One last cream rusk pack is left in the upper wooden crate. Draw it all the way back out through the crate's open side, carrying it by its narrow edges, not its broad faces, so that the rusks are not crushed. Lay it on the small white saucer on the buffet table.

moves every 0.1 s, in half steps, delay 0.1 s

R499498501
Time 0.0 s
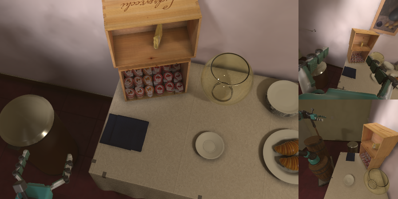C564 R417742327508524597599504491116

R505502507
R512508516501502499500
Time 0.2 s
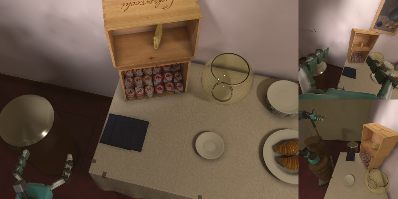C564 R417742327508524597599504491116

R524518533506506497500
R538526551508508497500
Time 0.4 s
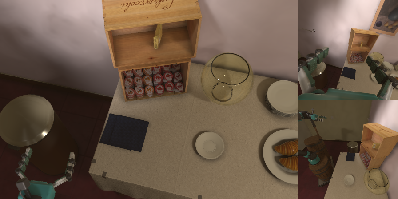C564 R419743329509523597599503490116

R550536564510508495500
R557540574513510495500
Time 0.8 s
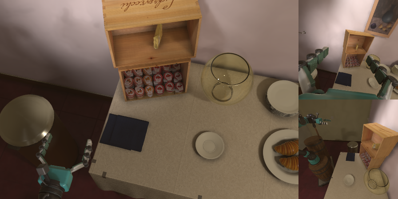C564 R430751344517514598599501483116

R561544578508508497500
R560542579508506497500
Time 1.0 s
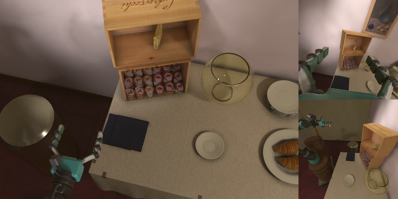C564 R438756353520510598598500480116

R560542579508504497500
R560544579507502498500
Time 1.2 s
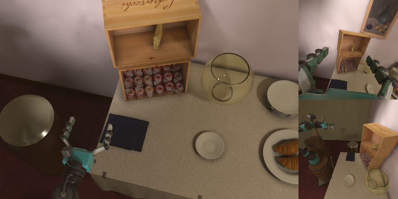C564 R444761362522507597598500478116

R560544579507502498500
R562544581506500500500
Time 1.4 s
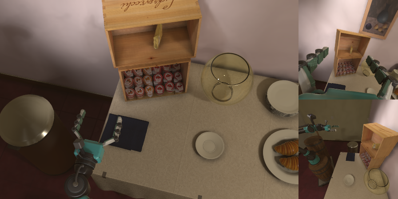C564 R451766370522504597598500478116

R562544581504498498500
R560542579503496500460
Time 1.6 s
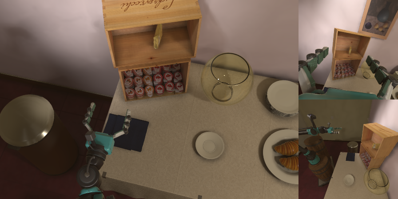C564 R458771379522501598598500478116

R560542579501494499460
R560544579500494500460
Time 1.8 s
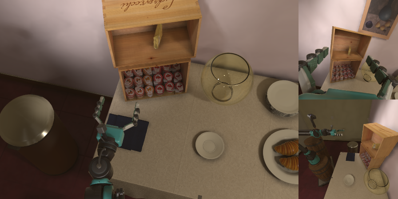C564 R465776388520500598598500480116

R560544579500492500460
R559542578500492500460
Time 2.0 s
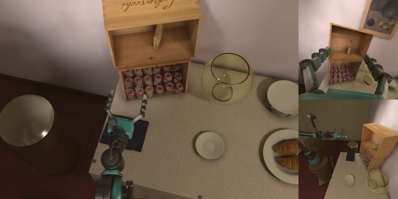C564 R472781397517499599599500483100

R560542579497490500460
R560542579496488502461
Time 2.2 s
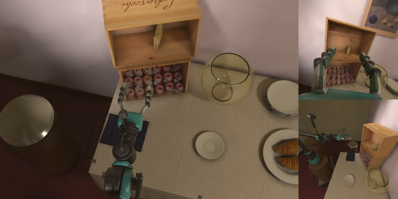C564 R477785403514500599599499486079

R561544578494488500500
R560544577493488499500
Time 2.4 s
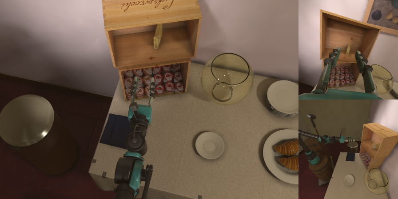C564 R484790412509501600600500491049

R560544577493486499500
R560542577492484500500
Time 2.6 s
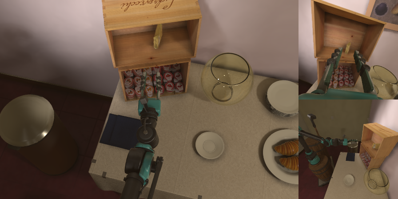C564 R492796423503504600600499497040

R559542575492484500500
R559542575490484499500
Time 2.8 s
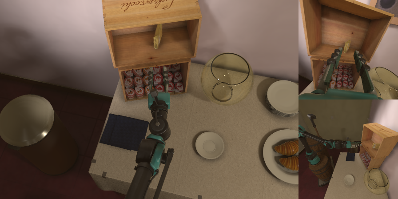C564 R499801432497507600600499504040

R557540574489484501500
R554538568489484501500
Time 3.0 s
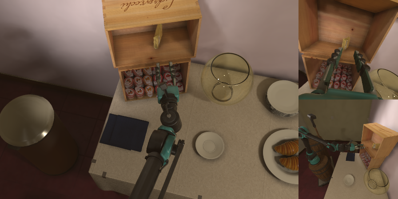C564 R506806441490511599600499510040

R543530553490486499500
R531520537493490499500
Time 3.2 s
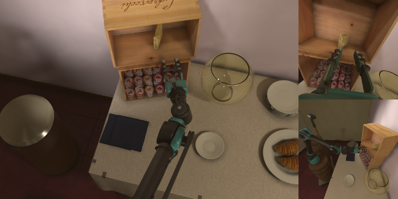C564 R511811448484515598599500516040

R518510522496494499500
R509504511
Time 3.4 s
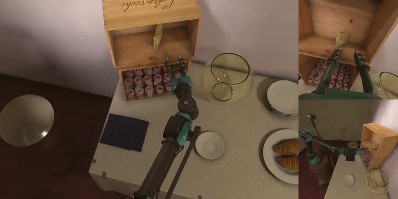C564 R514813451481517597598500519040

R503500503
R501496499500500500500
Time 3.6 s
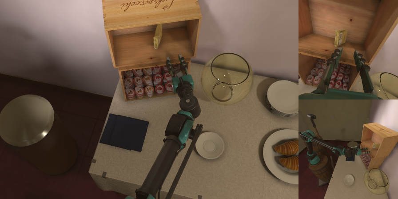C564 R515814453480518596598500520040

hold
hold
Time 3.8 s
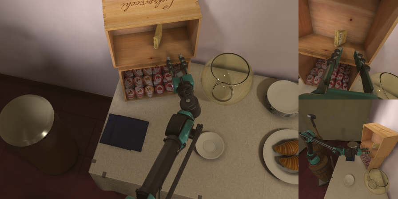C564 R515814453480518596598500520040

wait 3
R497494494
R497492494
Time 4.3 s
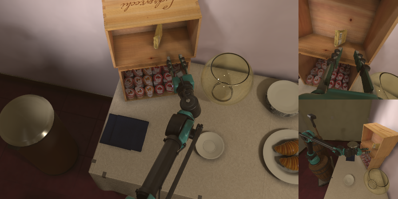C564 R515814453480518596598500520040

hold
hold
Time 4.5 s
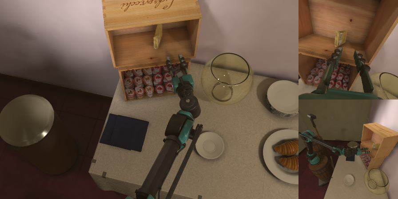C564 R515813453480518596598500520040

R496500510503500500500
R491506524506500500500
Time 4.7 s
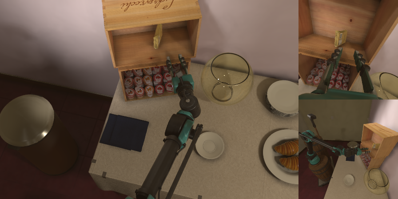C564 R515813453480518596598500520040

R485514546509500502500
R479518562511502502500
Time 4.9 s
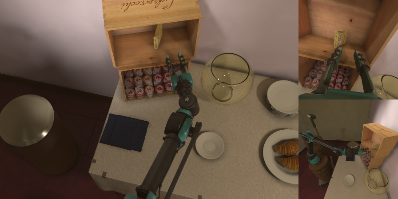C564 R514814456480516597598500520040

R478520569514502502500
R477518563513502504500
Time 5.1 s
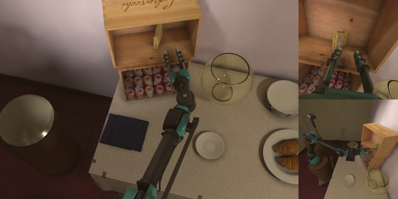C564 R512817463480512597598500520040

R478512548509502502500
R474506531507502501500
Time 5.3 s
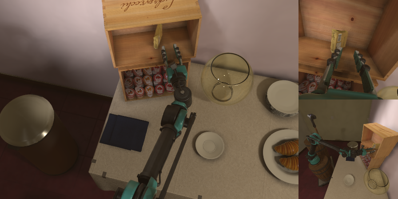C564 R510820472481506598598500519040

R468500517
R465498509
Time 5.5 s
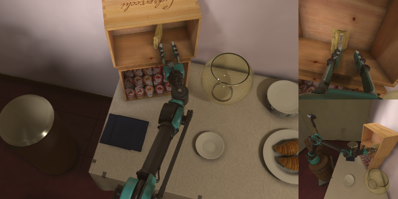C564 R508820474482504598598500519040

R464496507
R464496510
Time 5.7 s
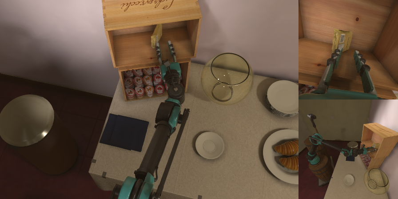C564 R504821476482504598598500518040

R465496514
R467496516
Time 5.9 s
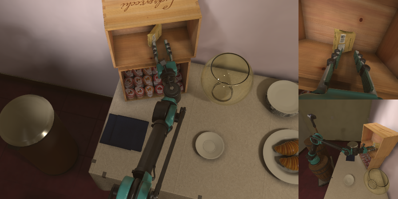C564 R499821478482504598598500518040

R471496517
R479494514500498500540
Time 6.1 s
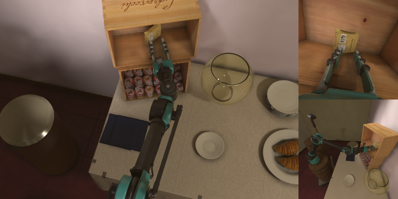C564 R496821480482504598598500518040

R488492508499496499540
R496488499494492497540
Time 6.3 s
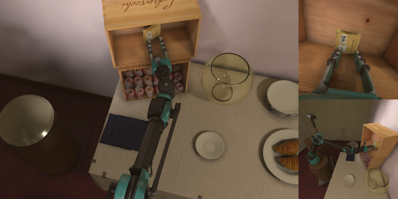C564 R494820482481504598598500519040

R500482494489486498540
R503480494487480496540
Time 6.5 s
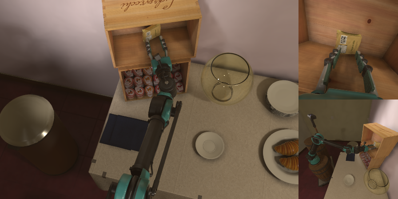C564 R494819482477507597597500523055

R503482500490472496540
R505484507491468498535
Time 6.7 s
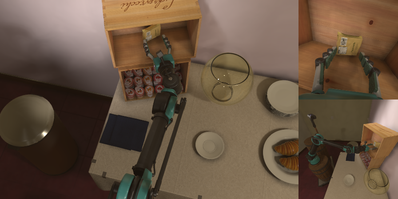C564 R494818482469513594595500531082

R503486508494468497500
R505488507497470497500
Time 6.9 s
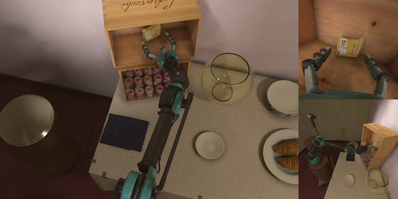C564 R494816483458516589591500543109

R502490504499476499500
R503494503500484500500
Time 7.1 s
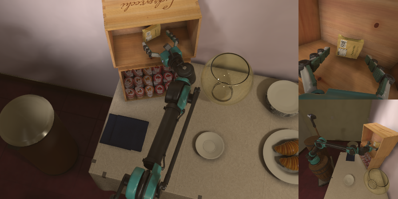C564 R495815484449518584585500552110

R500494500501492501500
R499494499501496501500
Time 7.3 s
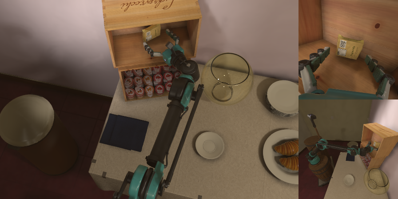C564 R495815484445518581583500556110

hold
hold
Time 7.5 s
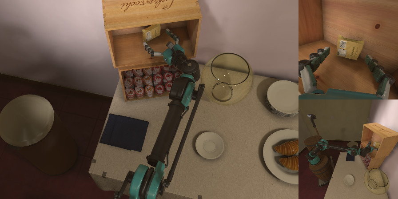C564 R495815484444517581582500557110

hold
R494496503500502500500
R491496510500504500500
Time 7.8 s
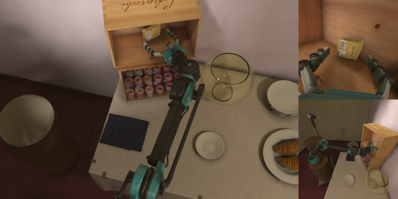C564 R495815484444517581582500557110

R484498518500504500500
R481498521500506500500
